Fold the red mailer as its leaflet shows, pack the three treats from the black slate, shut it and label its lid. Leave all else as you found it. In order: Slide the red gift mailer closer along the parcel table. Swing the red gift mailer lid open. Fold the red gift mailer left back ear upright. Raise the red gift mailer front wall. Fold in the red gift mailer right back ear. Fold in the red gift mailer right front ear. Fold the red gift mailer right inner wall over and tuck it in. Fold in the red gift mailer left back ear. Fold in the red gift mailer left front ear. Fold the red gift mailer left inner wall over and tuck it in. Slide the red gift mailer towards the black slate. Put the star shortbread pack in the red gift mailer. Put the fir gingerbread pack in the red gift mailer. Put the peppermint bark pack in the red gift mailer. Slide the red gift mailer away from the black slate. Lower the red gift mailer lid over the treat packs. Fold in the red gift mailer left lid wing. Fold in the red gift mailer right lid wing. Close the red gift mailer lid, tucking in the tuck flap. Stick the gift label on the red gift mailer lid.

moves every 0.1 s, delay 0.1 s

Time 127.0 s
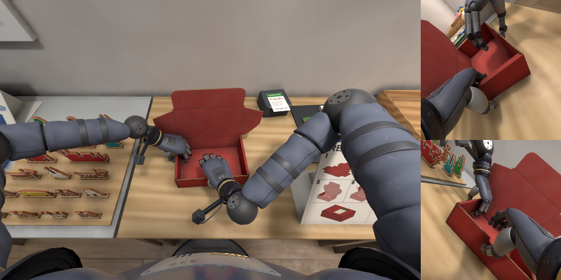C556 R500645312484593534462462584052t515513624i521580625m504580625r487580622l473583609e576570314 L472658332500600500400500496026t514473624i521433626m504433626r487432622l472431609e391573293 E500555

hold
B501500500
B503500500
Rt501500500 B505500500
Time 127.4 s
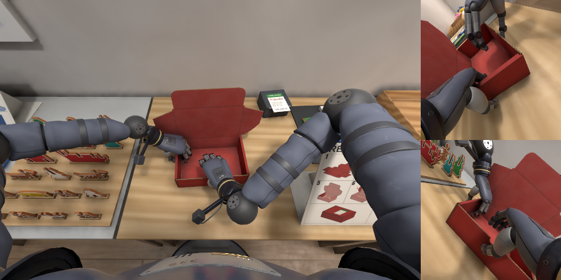C556 R500645312484593534462462584052t515514624i521580625m504580625r487580622l473583609e575570314 L472658332500600500400500496026t514473624i521433626m504433626r487432622l472431609e391573293 E500556

B506500500
B507500500
B509500500
B510500500
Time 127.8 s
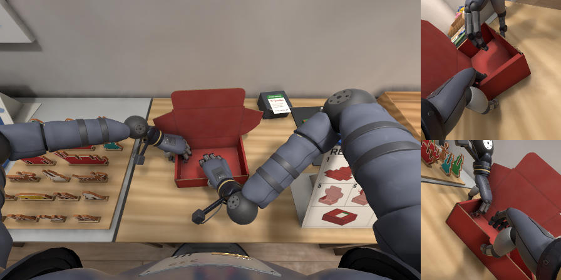C556 R500645312484593534462462584052t516513624i521580625m504580625r487580622l473583609e575570314 L472658332500600500400500496026t514473624i521433626m504433626r487432622l472431609e391573293 E500556

Rt499501500 B510500500
B510500500
B510500500
B510500500
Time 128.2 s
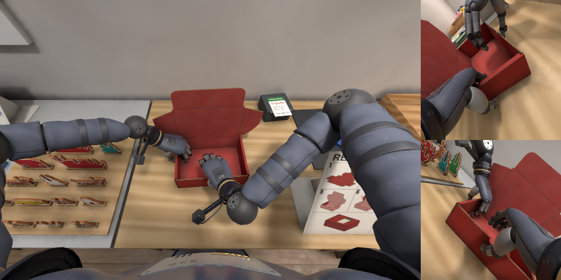C556 R500645312484593534462462584052t515513624i521580625m504580625r487580622l473583609e575570314 L472658332500600500400500496026t514473624i521433626m504433626r487432622l472431609e391573293 E500556

B509500500
B509500500
B508500500
B506500500
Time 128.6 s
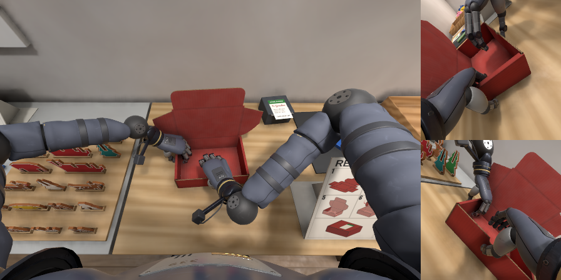C556 R500645312484593534462462584052t515513624i521580625m504580625r487580622l473583609e575570314 L472658332500600500400500496026t514473624i521433626m504433626r487432622l472431609e391573293 E500556

B504500500
Rt499501500 B503500500
hold
B502500500
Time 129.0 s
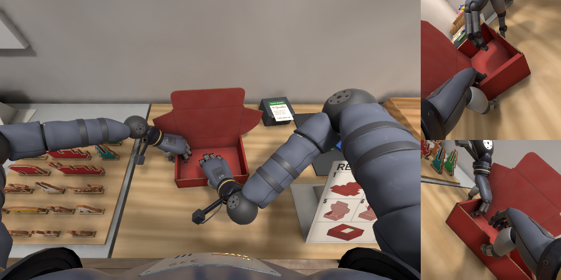C556 R500645312484593534462462584052t515513624i521580625m504580625r487580622l473583609e575570314 L472658332500600500400500496026t514473624i521433626m504433626r487432622l472431609e391573293 E500556

B504500500
B506500500
hold
B502500501
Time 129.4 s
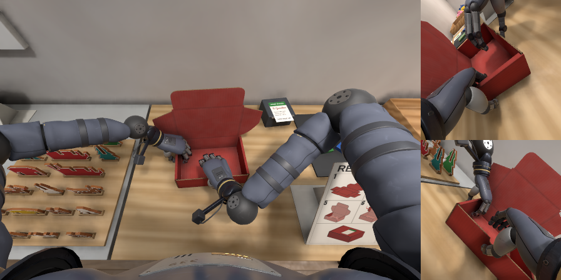C556 R500645312484593534462462584052t514513624i521580625m504580625r487580622l473583609e575570314 L472658333500600500400500496026t514473624i521433626m504433626r487432622l472431609e391573293 E500556

Rt501500500 B500500503
B500500505
B500500507
B500500510
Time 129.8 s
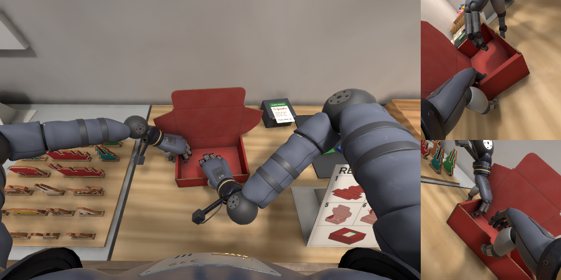C556 R500645312484593534462462584052t515513624i521580625m504580625r487580622l473583609e575570314 L472658333500600500400500496026t514473624i521433626m504433626r487432622l472431609e391573293 E500556

B500500512
B500500514
Li500500499 B500500515
B500500516
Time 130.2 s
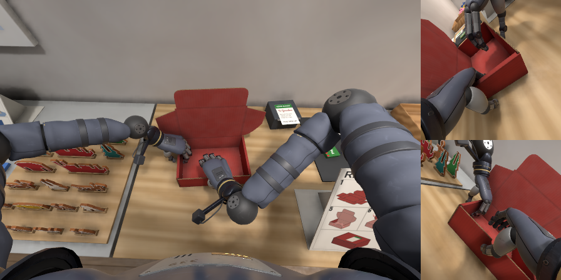C556 R500645312484593534462462584052t515513624i521580625m504580625r487580622l473583609e575570314 L472658332500600500400500496026t514473624i521432626m504433626r487432622l472431609e391573293 E500556

B500500517
B500500517
B500500517
B500500517
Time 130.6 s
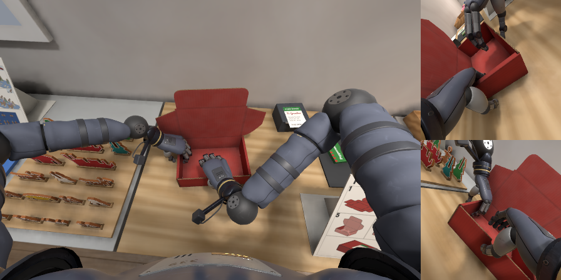C556 R500645312484593534462462584052t515513624i521580625m504580625r487580622l473583609e575570314 L472658332500600500400500496026t514473624i521432625m504433626r487432622l472431609e391573293 E500556

B500500516
Lm499500499 B500500515
B500500513
B500500511
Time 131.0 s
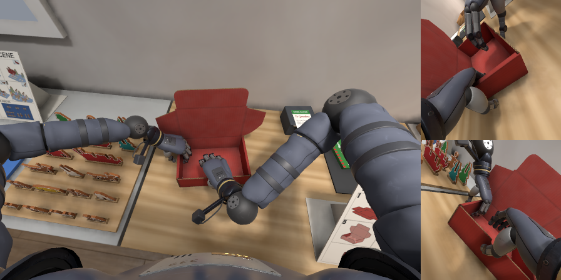C556 R500645312484593534462462584052t515513624i521580625m504580625r487580622l473583609e576570314 L472658332500600500400500496026t514473624i521432625m504433625r487432622l472431609e391573293 E500556

B500500509
Lm501500500 B500500507
B500500505
hold
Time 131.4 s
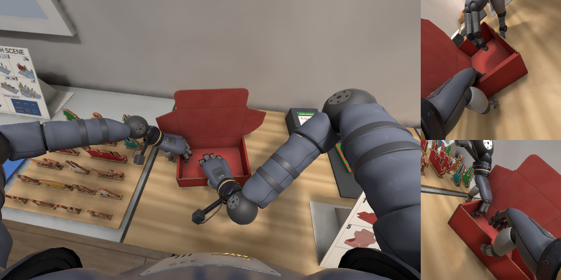C556 R500645312484593534462462584052t515513624i521580625m504580625r487580622l473583609e575570314 L472658332500600500400500496026t514473624i521432625m504432625r487432622l472431609e391573293 E500556

hold
hold
R515486497t500493500i500507500m500507500r500507500l500507500e527500493 L505499498t501508500i500493500m500493500r500493500l500492500
R530473495499501500500t500485500i500515500m500515500r500516500l500514497e554499484 L509499497500499500500t501515500i500486500m500486500r500487500l500485500
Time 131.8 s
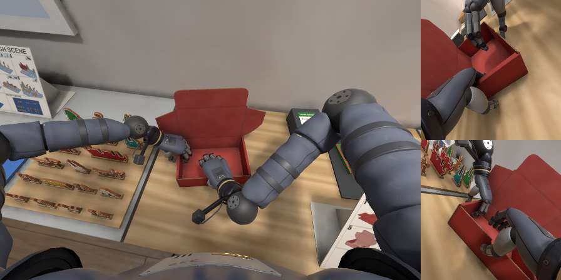C556 R500645312484593534462462584052t515513624i521580625m504580625r487580622l473583609e575570314 L472658332500600500400500496026t514473624i521432625m504432625r487432622l472431609e391573293 E500556

R542476503495506499500t500478499i500518500m500522500r500519500l500517494e566500474 L509498498r500488500
R546486513491511497500t500481499i500518499m500519500r500518500e562498470 L505496499
R547492518488514496500r500511500l499508496e551488473 L500487500
R545494518488515497500l499504498e540478478 L498476500
